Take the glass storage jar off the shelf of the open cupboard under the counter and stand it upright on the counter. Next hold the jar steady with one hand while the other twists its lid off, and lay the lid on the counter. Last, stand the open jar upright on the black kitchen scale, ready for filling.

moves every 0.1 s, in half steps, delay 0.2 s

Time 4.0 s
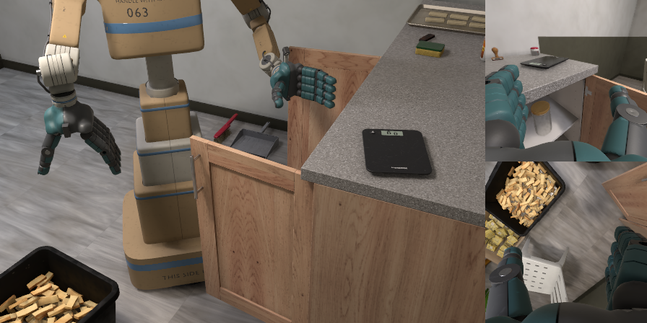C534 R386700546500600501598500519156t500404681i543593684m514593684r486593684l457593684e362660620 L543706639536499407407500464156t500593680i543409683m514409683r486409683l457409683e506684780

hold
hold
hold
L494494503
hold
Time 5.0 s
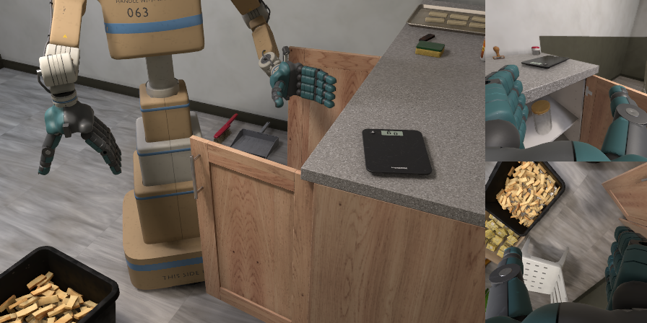C534 R386700546500600501598500519156t500404681i543593684m514593684r486593684l457593684e362660620 L543706640536500407407499464156t500593680i543409683m514409683r486409683l457409683e505684781

R496530503e501528496 L498528502e503534495
R498536502e501536496 L498536502e501542494
R498546502e502542498 L498546502e499548492
R498552502e504544499 L498552502e494550491
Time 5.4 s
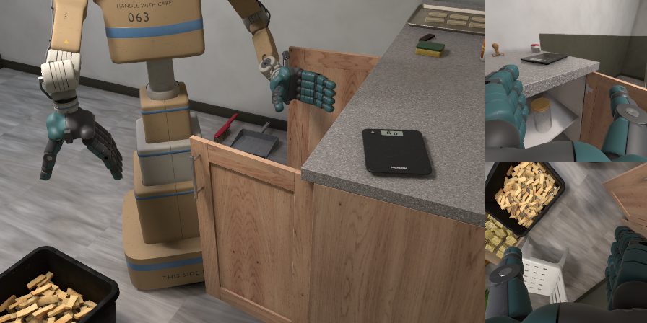C534 R386706546500600501598500519156t500404681i543593684m514593684r486593684l457593684e362664620 L543711640536500407407499464156t500593680i543409683m514409683r486409683l457409683e506688781

R496546503e502542498 L498546502e497546492
R496538503e501538496 L496540503e501542494
R496536503e501538496 L496538503e503540495
R498536502e503538493 L498536502e505540495
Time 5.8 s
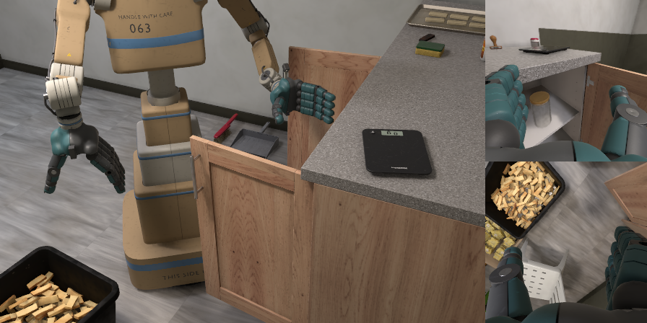C534 R386717546500600501598500519156t500404681i543593684m514593684r486593684l457593684e362675620 L543722640536500407407499464156t500593680i543409683m514409683r486409683l457409683e505697780

R498540500e503538493 L498536502e505540495
R498544500e503538493 L498538502e503542495
R498548502502500500500e503540495 L498540502e503542493
R499548504e503542495 L498540502e503542493
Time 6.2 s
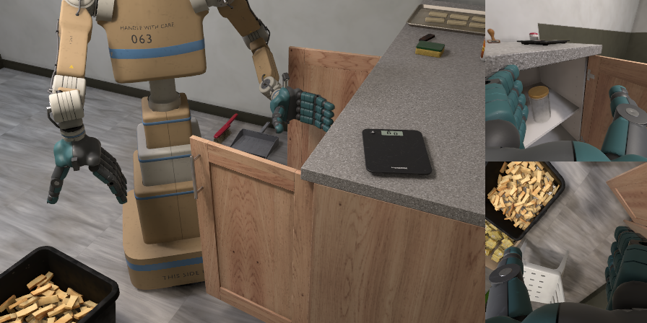C534 R386726546500600501598500519156t500404681i543593684m514593684r486593684l457593684e362685620 L543731640536500407407499464156t500593680i543409683m514409683r486409683l457409683e505706780

R498548502502500500500e503542495 L498538502e503540495
R496548503e503542495 L498536502e505540495
R496550503502500500500e503542495 L498536500e505540495
R497552505502500500500e505544495 L498538500e503540493
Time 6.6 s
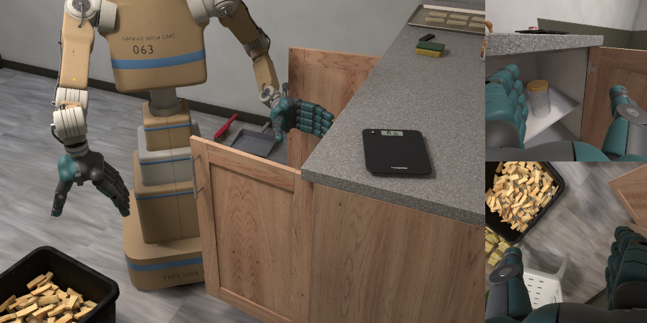C534 R386737546500600503598500519156t500404681i543593684m514593684r486593684l457593684e362695620 L543740640536500407407500464156t500593680i543409683m514409683r486409683l457409683e505714780

R499552504502500502500e505542495 L498538502e503540495
R499550504502500502500e505542495 L498536502e505538495
R499542504502500500500e503540493 L498530502e510534496
R498530502e501534492 L498518502e512528498
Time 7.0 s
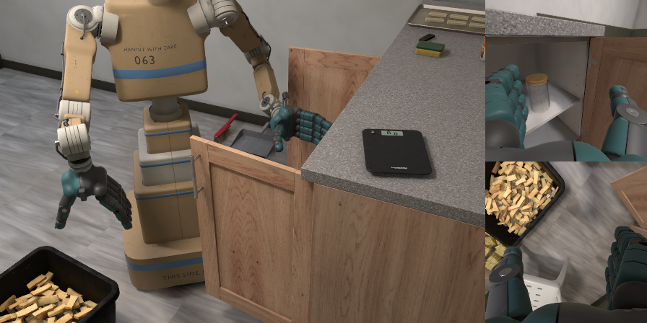C534 R386749547499600505598500519156t500404681i543593684m514593684r486593684l457593684e362705619 L543749640536500407407499464156t500593680i543409683m514409683r486409683l457409683e506722780

R498514502e503516493 L496506503e508516497
R498500502500500500500
hold
R496500503
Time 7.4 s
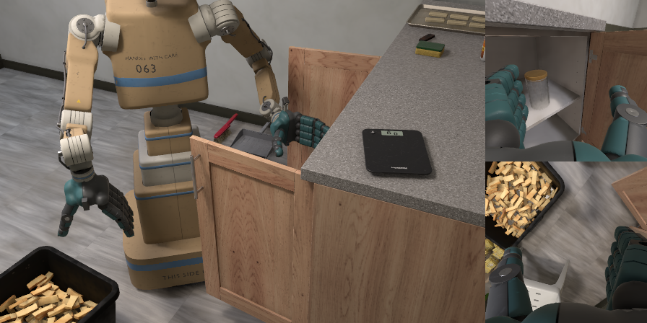C534 R386755547499600505598500519156t500404681i543593684m514593684r486593684l457593684e362713619 L543753640536500407407500464156t500593680i543409683m514409683r486409683l457409683e508727780

L500500500
hold
L504504497
L511510492498498498500
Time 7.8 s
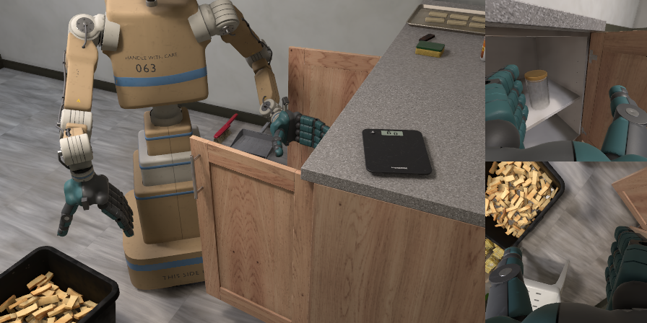C534 R386755547499600505598500519156t500404681i543593684m514593684r486593684l457593684e362713618 L543753640536500407407499464156t500593680i543409683m514409683r486409683l457409683e507727780

L525524479498492498500
L543542466500488500500
L559556453500484500500
L570568445500480500500
